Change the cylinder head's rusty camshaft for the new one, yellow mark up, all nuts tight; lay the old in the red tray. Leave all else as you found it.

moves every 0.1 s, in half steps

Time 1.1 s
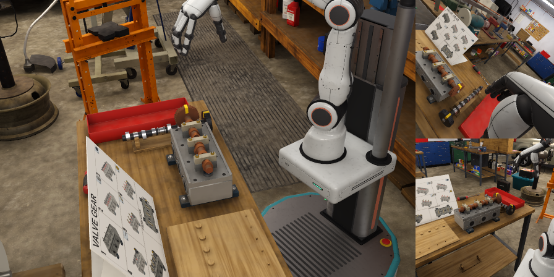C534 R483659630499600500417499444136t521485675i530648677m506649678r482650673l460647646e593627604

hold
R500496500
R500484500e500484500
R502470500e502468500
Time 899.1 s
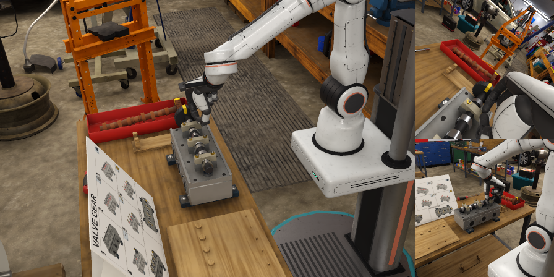C534 R478702574498600499468500595000t524554655i526578658m510564590r485561580l469560573e584597576

R502502494500600496500
R502502494500604498500
R500502494500606498500
R500502494498608498500
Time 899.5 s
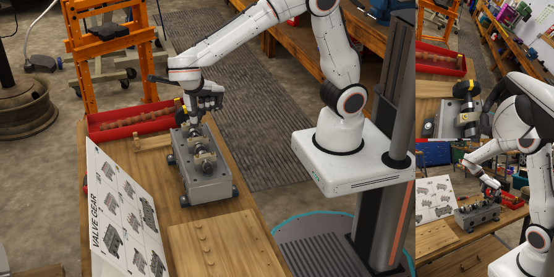C534 R478702573499600500544501590000t524554655i526578658m510564590r485561580l469560573e562603569

R498502496498608498500
R498500496498606498500
R498500498498606498500
R498500498498606500500
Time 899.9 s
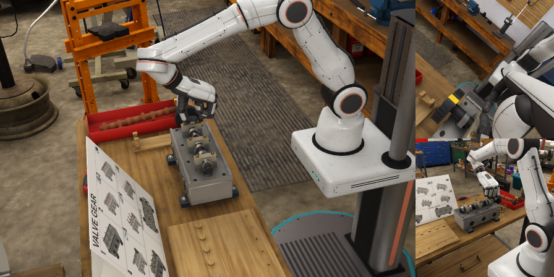C534 R477702572499600501596500529000t524554655i526578658m510564590r485561580l469560573e546611572

R498500498498606500500
R498500500496606500500
R498502502496602502500
R500500502496574502500
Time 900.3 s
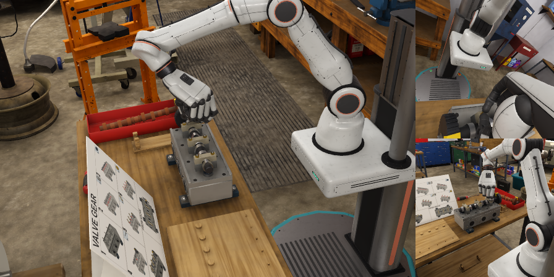C534 R476702572500600501588500452000t525554655i526578657m510564590r485561580l469560573e544612580

R502500502496532502500
R502500500498506502500
hold
Rt501510495
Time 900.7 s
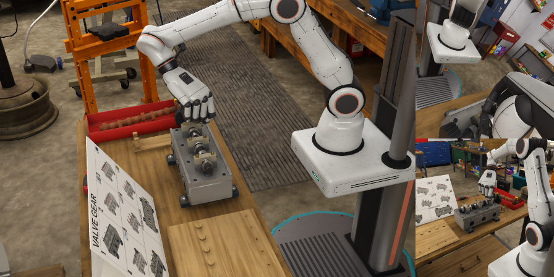C534 R476702572500600500579500439000t525554655i526578657m510564590r485561580l469560573e546611582

R502500500498494502500t501505498i501495498
R502500500500484500500t500499500i500500501
R504498500500458500500i500501500
R504498500500426500500t500498500i500502500
